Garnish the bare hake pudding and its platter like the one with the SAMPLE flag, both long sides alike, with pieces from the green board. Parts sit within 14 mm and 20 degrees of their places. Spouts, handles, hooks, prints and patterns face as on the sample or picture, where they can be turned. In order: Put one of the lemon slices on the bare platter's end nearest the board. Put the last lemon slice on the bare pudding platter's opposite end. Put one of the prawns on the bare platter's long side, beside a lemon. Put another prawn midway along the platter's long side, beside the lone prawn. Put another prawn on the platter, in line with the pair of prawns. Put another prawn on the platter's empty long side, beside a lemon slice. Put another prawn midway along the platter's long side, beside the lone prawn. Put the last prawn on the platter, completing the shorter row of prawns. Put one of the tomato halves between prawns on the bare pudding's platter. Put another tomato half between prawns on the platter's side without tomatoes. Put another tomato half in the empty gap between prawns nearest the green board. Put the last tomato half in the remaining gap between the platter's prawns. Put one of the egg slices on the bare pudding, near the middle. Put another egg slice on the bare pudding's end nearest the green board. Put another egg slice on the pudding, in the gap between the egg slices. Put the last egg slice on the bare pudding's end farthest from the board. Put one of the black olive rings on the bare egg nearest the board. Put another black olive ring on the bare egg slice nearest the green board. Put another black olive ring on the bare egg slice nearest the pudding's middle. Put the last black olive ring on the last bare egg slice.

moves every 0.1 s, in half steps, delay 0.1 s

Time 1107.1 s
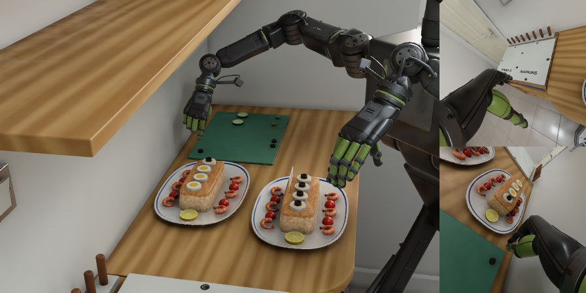C525 R478689676483598504478500402000t515539625i517551625m507544573r491541565l479539559e557615710 L565633505500600500585500553096t515512623i521394624m504394625r487393622l472396602e640610469

R501532537t500486500i498517500r499500502
R500540545t500487500i499516500
R500536539i499511499r500500501
R500524528
R502512516
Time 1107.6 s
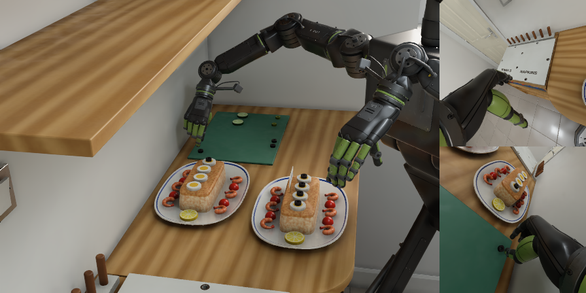C525 R478698685483598503478499402015t515526624i516568625m507544574r490541566l478539560e554617709 L564633505500600500585500553096t515512623i521394624m504394625r487393622l472396602e640610469

Rt500499500
hold
hold
hold
R503500499
R502506501
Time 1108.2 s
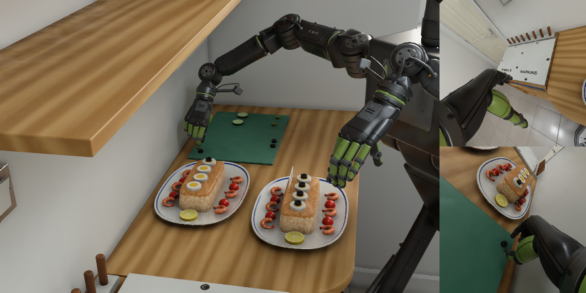C525 R478700687483598504478500402017t515524624i515569625m507544574r490541566l478539560e554617708 L565633505500600500585500553096t515512623i521394624m504394625r487393622l472396602e640610469

R502508501
R503508499
R503508499
R502508501
R504508501
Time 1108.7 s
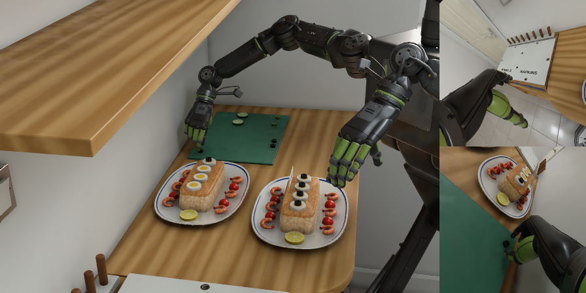C525 R478702687483598504478500402017t515524624i515569625m507544574r490541566l478539560e553618708 L564633505500600500585500553096t515512623i521394624m504394625r487393622l472396602e640610469

R504510500
R503510499
R503508499
R503508499
R503496499
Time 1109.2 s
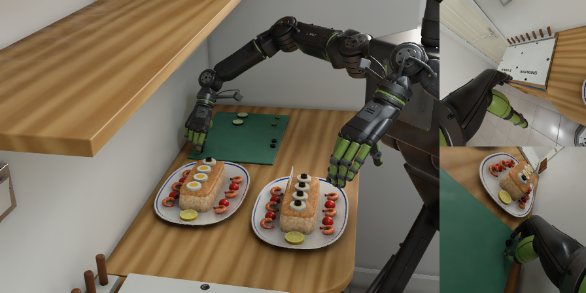C525 R478705687483598503478500402017t515524624i515569625m507544574r490541566l478539560e551619707 L565633505500600500585500553096t515512623i521394624m504394625r487393622l472396602e640610469

hold
hold
R502498501
hold
hold
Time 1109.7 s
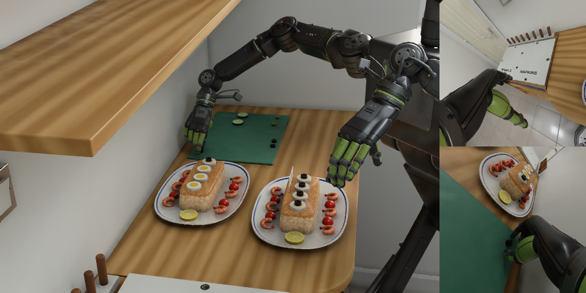C525 R477705687483598503478500402017t515524624i515569625m507544574r490541566l478539560e551619707 L564633505500600500585500553096t515512623i521394624m504394625r487393622l472396602e640610469

R504498500497500501500t500504500i500496500
R504500500
R504500500497500501500t500504500
Rt500505500i500496500
Rt501505500i500496500
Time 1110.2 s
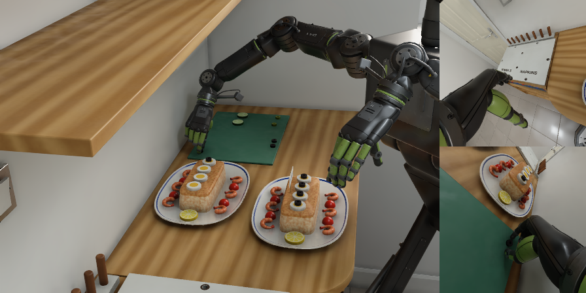C525 R478705687482598502478498403014t514526624i515566625m507544574r490541566l478539560e552619707 L565633505500600500585500553096t515512623i521394624m504394625r487393622l472396602e640610469

Rt501505500
Rt501506500i500496500
Ri500496501
Rt501506499i500496500
Rt501507500i501495500
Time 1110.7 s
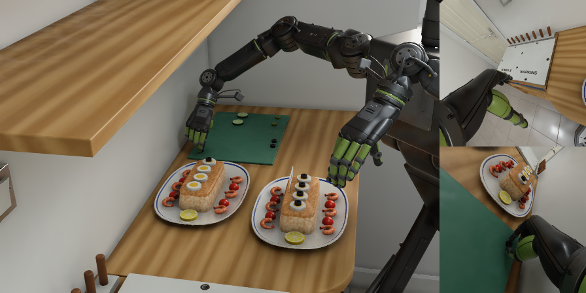C525 R478705687482598502478498403007t514530625i515561626m507544574r490541566l478539560e552619707 L565633505500600500585500553096t515512623i521394624m504394625r487393622l472396602e640610469

Rt501504499
Rt501505499i501495499m500500498r500500498l500500498
Rm500500497r500500497
R503500499l501500497
Rm500500497r500500498l501501498
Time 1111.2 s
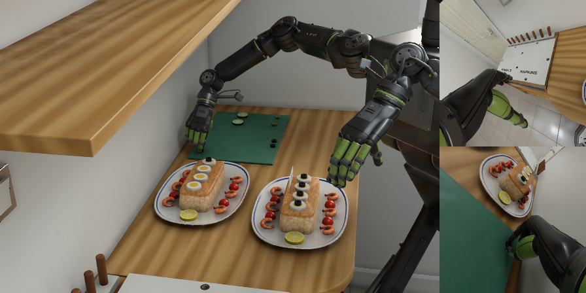C525 R478705687482598502478498403005t514531625i516559626m507544572r490541564l478539558e552619707 L565633505500600500585500553096t515512623i521394624m504394625r487393622l472396602e640610469

R503498499
R503496499
R503488499503500499500
R501478496
R504462491
R505446481
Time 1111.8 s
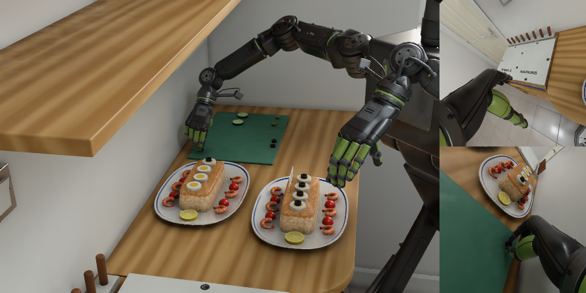C525 R478703687483599503478499402005t514531625i516558626m507544569r490541562l479540556e552618708 L564633505500600500585500553096t515512623i521394624m504394625r487393622l472396602e640610469

R506436462
R506430440
R507434426
R510444420
R512458413
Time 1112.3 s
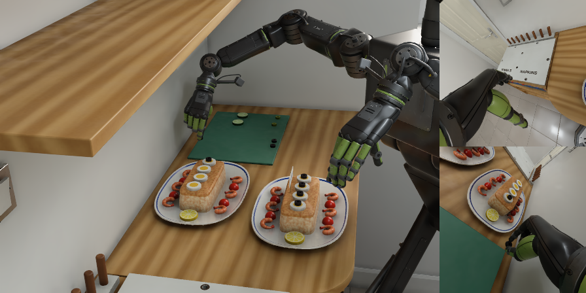C525 R479687675483598503478499402005t514531625i516558626m507544569r490541562l479540556e558614711 L565633505500600500585500553096t515512623i521394624m504394625r487393622l472396602e640610469

R512470408500502500500
R512484404
R512494404
R512500404
R513504404
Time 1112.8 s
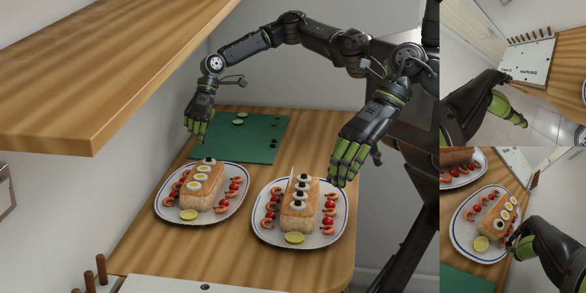C525 R481681650483598504477500403005t514531625i516558626m507544569r490541562l479540556e555615709 L564633505500600500585500553096t515512623i521394624m504394625r487393622l472396602e640610469

R512506413
R512508425
R509506443500502500500
R508504462
R505502482
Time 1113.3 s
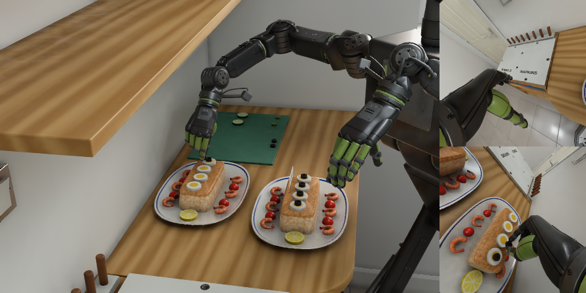C525 R483683629483598504477500403005t514531625i516558626m507544569r490541562l479540556e546620703 L564633505500600500585500553096t515512623i521394624m504394625r487393622l472396602e640610469

hold
R503498499
hold
hold
R502502501
R502506501
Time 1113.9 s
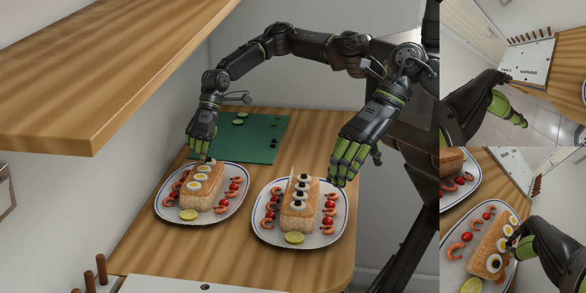C525 R483684626483599504476500403005t514531625i516558626m507544569r490541562l479540556e545621702 L565633505500600500585500553096t515512623i521394624m504394625r487393622l472396602e640610469

R501510498
R501510498
R503510499
R502508501
R502508501
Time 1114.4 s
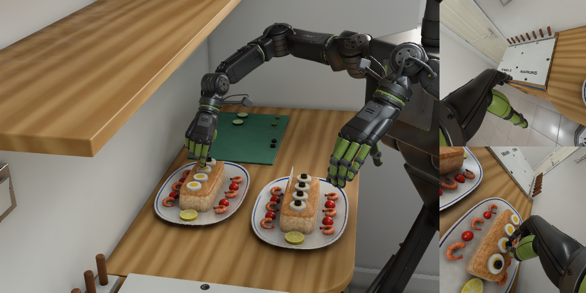C525 R483687626483599504476500403005t514531625i516558626m507544569r490541562l479540556e544622702 L564633505500600500585500553096t515512623i521394624m504394625r487393622l472396602e640610469

R503508499
R503508499
R503508499
R504496501
R504496501
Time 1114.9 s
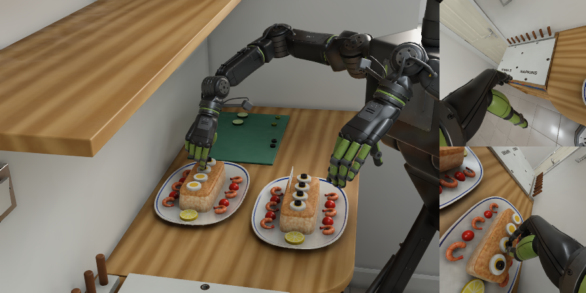C525 R483688626483598503476499403005t514531625i516558626m507544569r490541562l479540556e544623701 L565633505500600500585500553096t515512623i521394624m504394625r487393622l472396602e640610469

hold
Rt502505499i500497499r500501499l500500499
hold
hold
Rt500503499i500498499
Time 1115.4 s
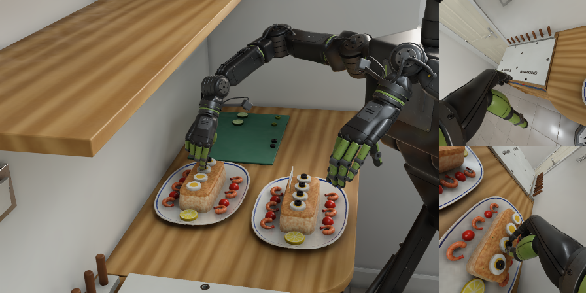C525 R483688626483599504476500403005t515531625i516558626m507544569r490541562l479540556e544622702 L564633505500600500585500553096t515512623i521394624m504394625r487393622l472396602e640610469

Rt499500500i500499500r500500501l500500501
Rt499498500i500502500
Rt500496500i500504500
Rt500491499i499510499m500500501r500499501
Ri499510499m500500502r500500502l500500501
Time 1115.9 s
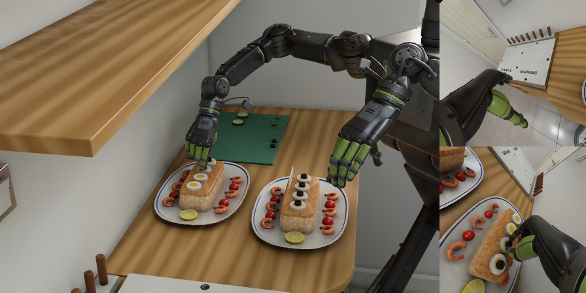C525 R483688626483599504476500403007t514529625i516560626m507544569r490541562l478540556e544622702 L564633505500600500585500553096t515512623i521394624m504394625r487393622l472396602e640610469

Rt500496500r500500502l500500502
Rt501500500i500503500m499500502r500500502
R504490501m499500502
R507474505500498500500r500499501
R517466517500496500500i500499500m500500502r500499501l501499501
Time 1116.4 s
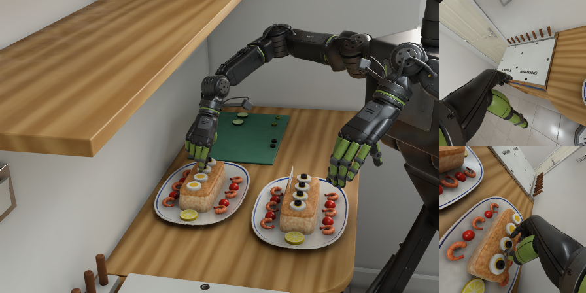C525 R483688626483599504476500403018t515524624i515570625m506544572r490541565l478540558e544622702 L564633505500600500585500553096t515512623i521394624m504394625r487393622l472396602e640610469

R535472542500490500500
R551480563499486502500
R562490578500484500500m500500501
R566496584500482500500
R568498584500482500500
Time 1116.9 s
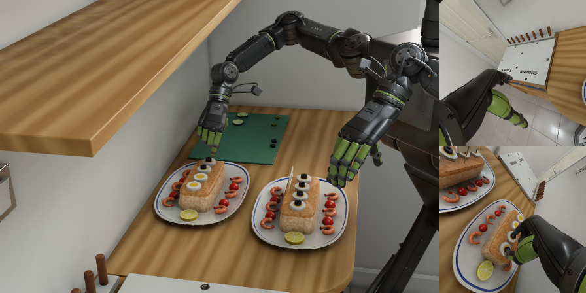C525 R493682639482598502486500401018t515524624i515569625m506544574r490540566l479539559e556613710 L565633505500600500585500553096t515512623i521394624m504394625r487393622l472396602e640610469

R568498584501482498500e573468526
R566496584501482498500e575480523
R566496584500482500500
R568498584500482500500
R568500584501482498500
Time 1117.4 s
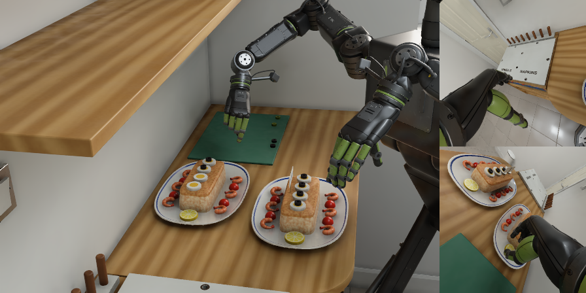C525 R511682661482598499502500400017t515524624i515569625m506544574r490540566l479539559e577605716 L565633505500600500585500553096t515512623i521394624m504394625r487393622l472396602e640611469

R566506584501482498500
R563520580501480498500
R559538574500480500500
R552552565500482500500
R542558553501484498500
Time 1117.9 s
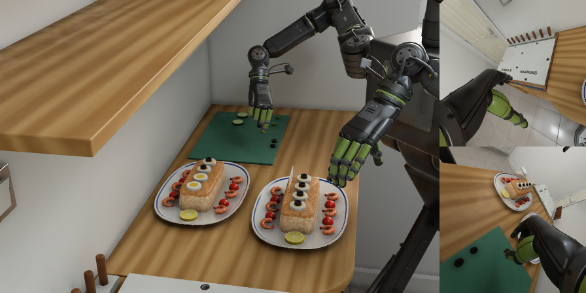C525 R529687683482598496520499402017t515524624i515569625m506544574r490540566l479539559e593604718 L565633505500600500585500553096t515512623i521394624m504394625r487393622l472396602e640611469

R532552538503488499500
R520540525502490501500
R514526514
R507510505
hold
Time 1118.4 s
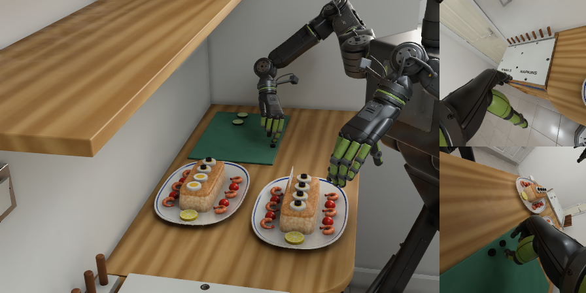C525 R537700693483598494530499404017t515524624i515569625m506544574r490540566l479539559e593609719 L565633505500600500585500553096t515512623i521394624m504394625r487393622l472396602e640611469

hold
R501500498
R503504499
R503508499
R503508499
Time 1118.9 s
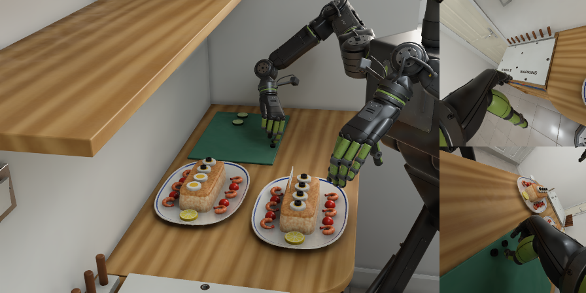C525 R537701693483598494530500404017t515524624i515569625m506544574r490540566l479539559e593609719 L565633505500600500585500553096t515512623i521394624m504394625r487393622l472396602e640611469

R503508499
R502510501
R500510500
R501508498
R501508498
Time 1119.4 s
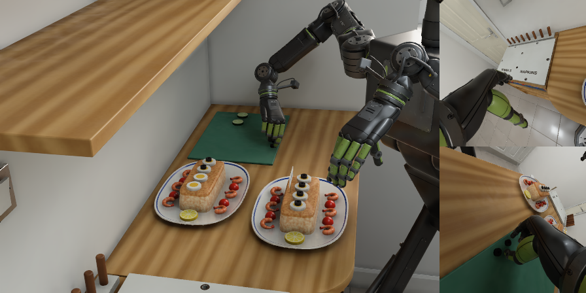C525 R537704693483598494529500404017t515524624i515569625m506544574r490540566l479539559e592610719 L565633505500600500585500553096t515512623i521394624m504394625r487393622l472396602e640611469

R501508498
R501510498
R501498498i500501500
Rt500501500i500499500m500500499
Rr500501499l500500499
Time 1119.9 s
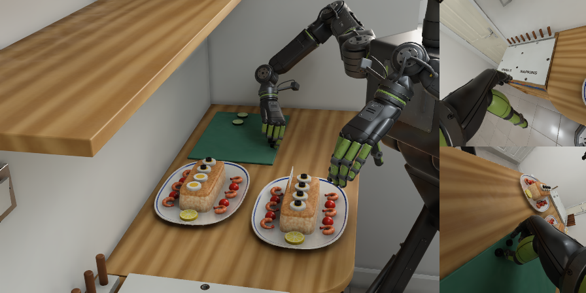C525 R537706693483598495529500404018t515524624i515570625m506544574r490540566l479539559e592611719 L565633505500600500585500553096t515512623i521394624m504394625r487393622l472396602e640611469

Rt500501500i500499500m500500498
R503498499
Rr500500499
Rt500502500i500499500
Rt500503500i500498500m500500499r500500498l500500499
R501500498i500497500m500500498l500501498
Rt500503499m500500498r500500498
Rt500503499i500497499m500500498
Rl501500499
Rt500502500m500500499r500501499
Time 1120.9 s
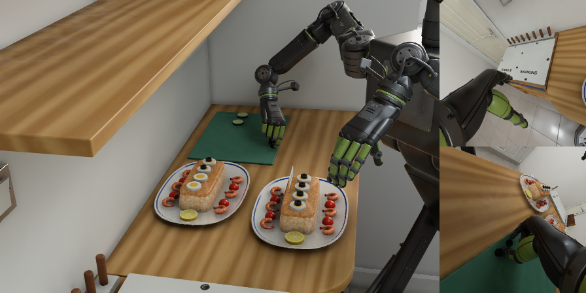C525 R537706693483598494529500404011t515529623i516566625m506544570r490540562l478540556e592611719 L565633505500600500585500553096t515512623i521394624m504394625r487393622l472396602e640611469

Ri500499500
hold
hold
Ri500499500
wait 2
R503498499t500501500
hold
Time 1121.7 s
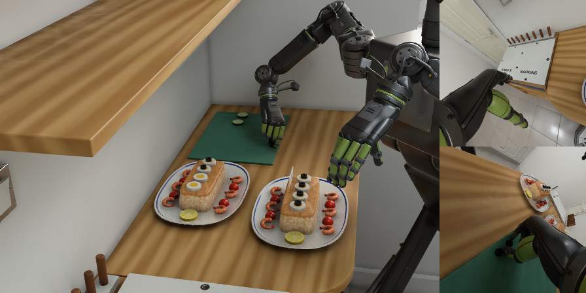C525 R537706693483598494529500404009t515530624i516564624m506544569r490541562l479540556e592611719 L565633505500600500585500553096t515512623i521394624m504394625r487393622l472396602e640611469

R501496498t500501500i500499500
hold
R501494498t500501500
R501488498i500499500
R501488498t500503501i500498501m500500505r500499504l500499504
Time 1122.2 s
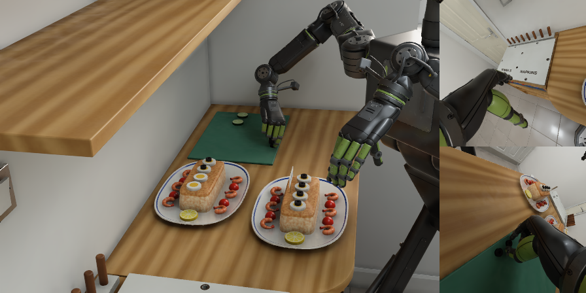C525 R537705693483598494529500404007t515531624i516563625m506544569r490541562l479540556e592611719 L565633505500600500585500553096t515512623i521394624m504394625r487393622l472396602e640611469

hold
Rt500503501i500497501
Rt500505500i500495500
Rt499505500i500494500
Rt500506500i501494500
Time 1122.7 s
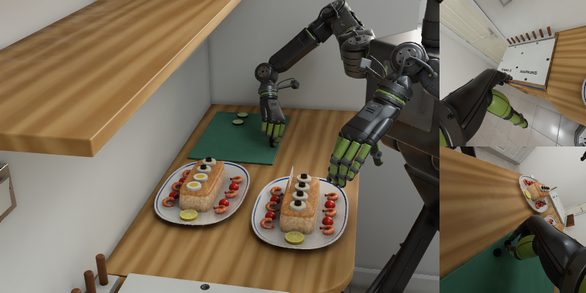C525 R537704693483598494530500404001t515536625i516559626m506544574r490540566l479539560e592610719 L565633505500600500585500553096t515512623i521394624m504394625r487393622l472396602e640611469

Rt500501500i500498500
Rt500488499i499511499
Rt500485499i498514499
Rt500489499i499510499
Rt500497500i500503500
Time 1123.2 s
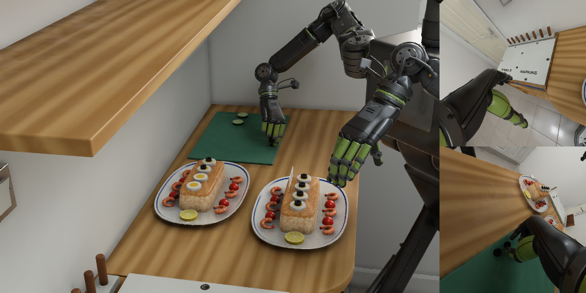C525 R537704693483598494529500404012t515528624i515566625m506544574r490540566l479539560e592610719 L565633505500600500585500553096t515512623i521394624m504394625r487393622l472396602e640611469

hold
hold
R501500498i500499500
R501504498
R501504498501500498500
R501504498
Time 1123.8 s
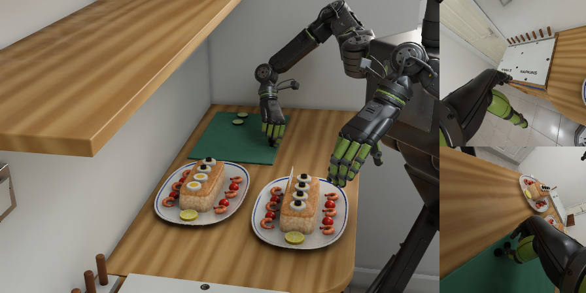C525 R537705693483598494529500404013t515527624i515567625m506544574r490540566l479539560e592611719 L565633505500600500585500553096t515512623i521394624m504394625r487393622l472396602e640611469

hold
hold
R501498498t500502500i500499500
R501500498t500504500i500496500
Rt500504500
Rt500504500i500496500
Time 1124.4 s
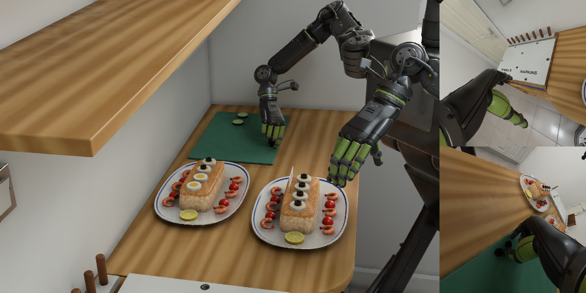C525 R537706693484599494529500404011t515528624i515566625m506544574r490540566l479539560e591611719 L565633505500600500585500553096t515512623i521394624m504394625r487393622l472396602e640611469

Rt500504500i500495500
Rt500504500
Rt500504500i500495500
Rt500501499i500497499
Rt501503499i501496499m500500498r500500499l500501498
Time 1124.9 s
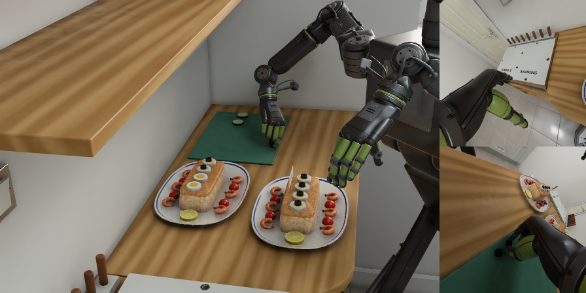C525 R537706693484599494530499404005t515533625i515562626m506544574r490540566l479539560e591611719 L565633505500600500585500553096t515512623i521394624m504394625r487393622l472396602e640611469

Rt501505499i501494499m500500497r500500497l500500498
Rl500500497
Rt500505499i501495499m500500497l500500498
Rr499501498
Rm500500498l500501499
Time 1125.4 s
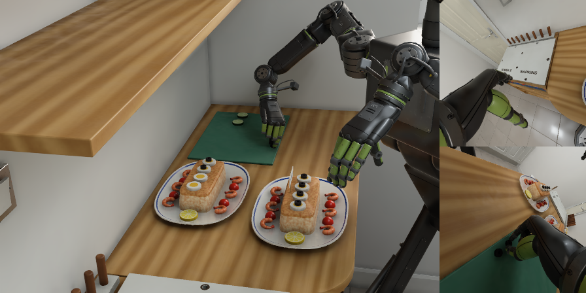C525 R537706693484599494530499404004t515533625i516560626m506544571r491540563l479539557e591611719 L565633505500600500585500553096t515512623i521394624m504394625r487393622l472396602e640611469

R502500501
R502498501
R500496500
R500488500
R499478497
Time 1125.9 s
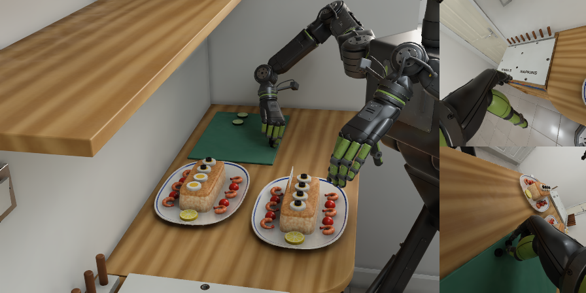C525 R537705693484599494529500404003t515534624i516560626m507544569r490541561l478540556e591611719 L565633505500600500585500553096t515512623i521394624m504394625r487393622l472396602e640611469

R494460487
R486446475
R471438454
R453440433
R445446421
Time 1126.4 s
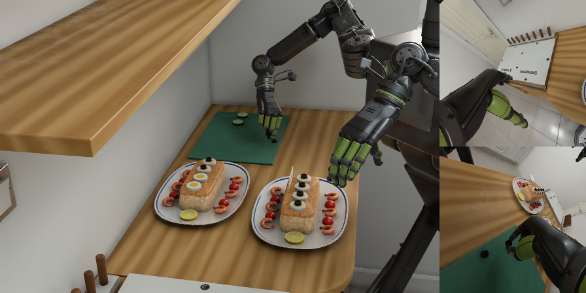C525 R534694688484599495530500404003t515534624i516560626m507544569r490541561l478540556e592607719 L565633505500600500585500553096t515512623i521394624m504394625r487393622l472396602e640611469

R443452416
R442460413
R440470410
R440478410
R439486410499502502500t502504499
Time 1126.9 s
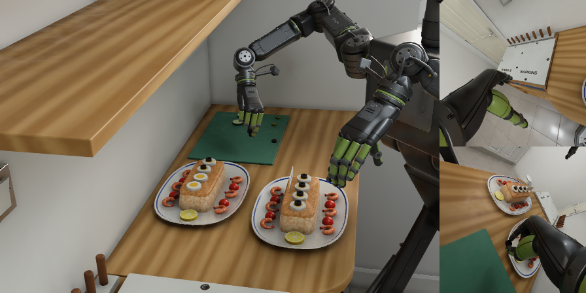C525 R517683666484599495530500405003t515534624i516560626m507544569r490541561l478540556e578608717 L565633505500600500585500553096t515512623i521394624m504394625r487393622l472396602e640611469

R439492410
R439494410
R439496410
R441498409
R441502409
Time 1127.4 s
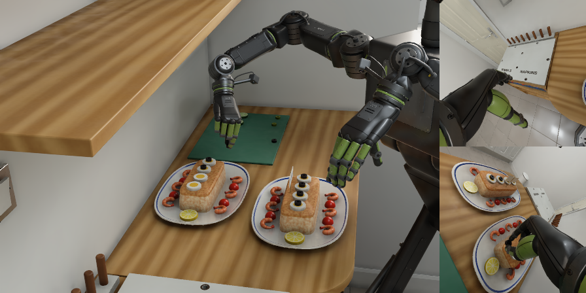C525 R500681642484599495529500404003t516533624i516560626m507544569r490541561l478540556e555616709 L564633505500600500585500553096t515512623i521394624m504394625r487393622l472396602e640611469

R440504410
R448506420
R456508431
R468508449
R479506466
